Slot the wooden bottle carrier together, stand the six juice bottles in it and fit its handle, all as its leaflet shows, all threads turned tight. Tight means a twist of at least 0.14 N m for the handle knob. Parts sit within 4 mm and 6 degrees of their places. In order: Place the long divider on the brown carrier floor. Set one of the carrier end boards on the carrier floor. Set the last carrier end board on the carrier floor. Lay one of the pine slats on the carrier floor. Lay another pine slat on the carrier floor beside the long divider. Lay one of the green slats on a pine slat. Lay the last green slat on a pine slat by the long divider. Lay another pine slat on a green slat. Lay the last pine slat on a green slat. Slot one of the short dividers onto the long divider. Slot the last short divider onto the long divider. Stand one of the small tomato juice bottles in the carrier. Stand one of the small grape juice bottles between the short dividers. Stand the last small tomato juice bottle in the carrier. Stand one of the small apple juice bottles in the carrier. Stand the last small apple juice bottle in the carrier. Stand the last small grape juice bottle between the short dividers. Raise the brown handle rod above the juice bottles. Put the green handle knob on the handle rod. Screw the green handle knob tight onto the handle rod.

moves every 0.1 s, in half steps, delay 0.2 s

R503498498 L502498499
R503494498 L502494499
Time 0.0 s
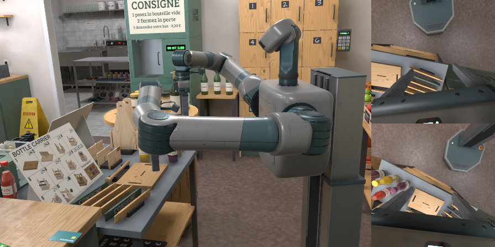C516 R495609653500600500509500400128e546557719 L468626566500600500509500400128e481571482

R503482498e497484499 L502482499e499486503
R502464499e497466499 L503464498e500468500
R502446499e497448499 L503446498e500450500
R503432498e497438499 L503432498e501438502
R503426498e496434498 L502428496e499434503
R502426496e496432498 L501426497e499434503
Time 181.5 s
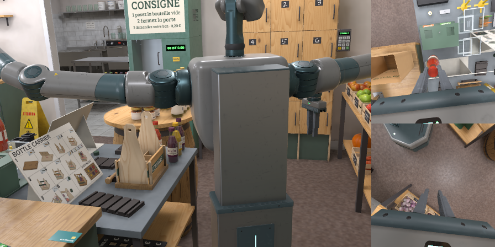C516 R649644681500600500468500595030e696550616 L308579604500600500523500597029e374544562

L519438512501506502500e509446507
L520434514501506502500e511444510
L533430524501512502500e511444507
L558428547500522500500e515444505
L583436569498532501500e513450499
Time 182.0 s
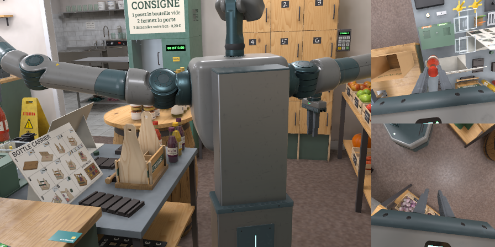C516 R649644681500600500468500595030e696550616 L311569607500600501527500596029e376534562

L604452587498538501500e510466501
L613472595500542500500e507480503
L618486600502544499500
L616492601502546499500
L618494600500546500500
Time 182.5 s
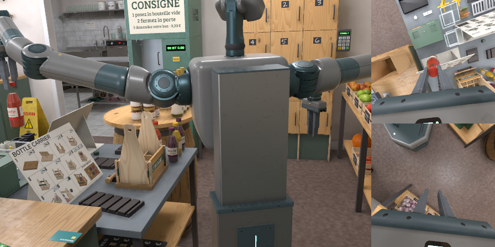C516 R649644681500600500468500595030e696550616 L327560622499600500547500588029e377528562

L619496601500546500500
L622500599500546500500
L626508594500548500500e513476546
L629516586502548499500e512480539
L632526577502548499500
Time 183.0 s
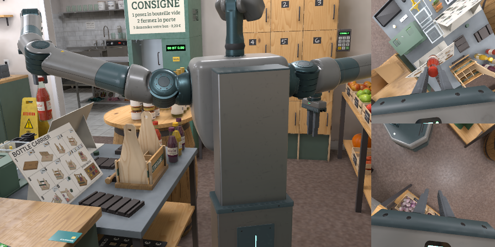C516 R649644681500600500468500595030e696550616 L349560642499600500572501569029e379525569

L635536566501548497500
L637546558499548498500
L638554548500548500500
L637560542500546500500e508500533
L638562536502546499500e509498539
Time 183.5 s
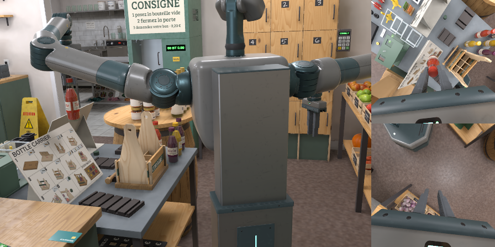C516 R649644681500600500468500595030e696550615 L375567656499600500590501543029e380524575

L637564534501546497500e512494544
L637564534501546497500e516494554
L637566534499546498500e520492560
L639566533500546500500e525490569
L637566534500546500500e528490574
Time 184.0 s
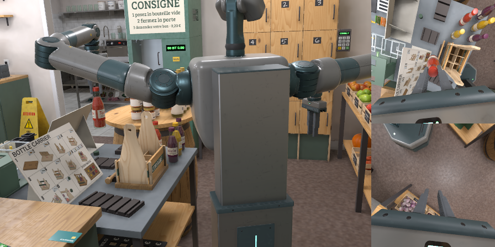C516 R649644681500600500468500595030e696550615 L401580664499600501599501513029e382523583

L637564534502546499500e534490580
L631568531501540497500e536496583
L618576530501532497500e536504583
L593578523499520498500e531512575
L564570518500512500500e523514558
